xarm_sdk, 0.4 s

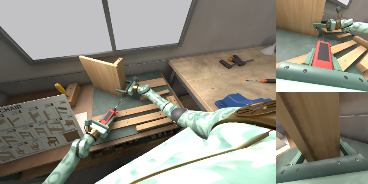R 634 -140 94, 75 65 -17, 65 -76 0, 95. L 432 11 74, 60 -74 -30, -77 -63 2, 42. Base. Head -27 50. Camera 126 -35 625, 57 -29 -77, -45 -89 0
right.set_servo_cartesian([634.2, -140.4, 94.1, -179.7, -80.3, 40.6])
right.set_gripper_position(733)
left.set_servo_cartesian([431.8, 11.0, 73.8, 176.5, -72.6, -47.4])
left.set_gripper_position(323)
base.move(0.0, 0.0, 0.0)
head.move(-26.8, 50.4)

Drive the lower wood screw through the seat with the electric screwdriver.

right.set_servo_cartesian([634.3, -140.5, 94.5, -179.0, -80.2, 39.6])
right.set_gripper_position(423)
left.set_servo_cartesian([435.2, 13.3, 75.0, 177.2, -72.5, -48.1])
left.set_gripper_position(246)
base.move(0.0, 0.1, 0.0)
